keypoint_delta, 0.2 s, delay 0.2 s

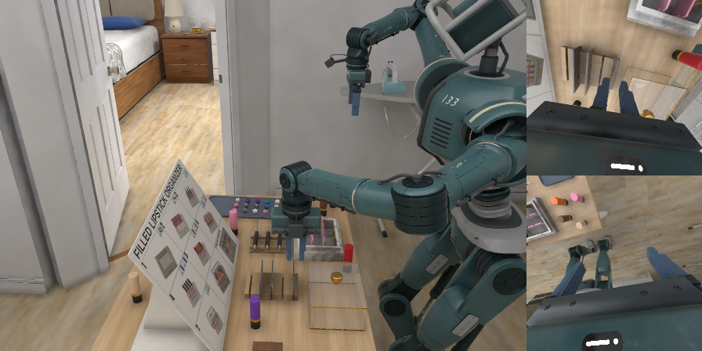R 284 431 1368, 0 100 0, 9 0 100, 110. L 69 640 865, 1 100 0, 100 -1 -6, 19. Base. Camera 736, -1 44 90, 100 1 0

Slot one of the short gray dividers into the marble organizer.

R500500500 L497508494501500499501500499 B500500500
